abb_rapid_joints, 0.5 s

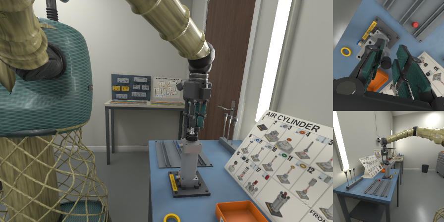R joints 133 60 41 115 105 73 -69, 653 -365 217, 0 0 -100, 92 38 0, 26. Torso joints 712. Base. Camera 471 -862 376, 16 96 -22, 99 -15 6
MoveAbsJ [133.0,59.5,40.8,114.7,104.8,72.8,-68.8], vmax, fine, tool0;
g_MoveTo 25.8;
Set_torso [712.0];
Set_base [0.0,0.0,0.0];

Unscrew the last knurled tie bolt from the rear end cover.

MoveAbsJ [134.8,56.1,37.1,112.1,107.6,70.1,-10.9], vmax, fine, tool0;
Set_torso [710.6];
